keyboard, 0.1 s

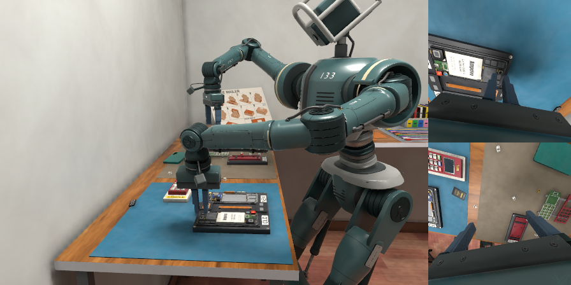R -12 231 1284, -1 100 -1, -31 0 95, 110. L -48 380 822, 2 99 17, -99 0 12, 13. Base. Camera 429, -1 23 97, 100 4 0

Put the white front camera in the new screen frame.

L> f1 s1
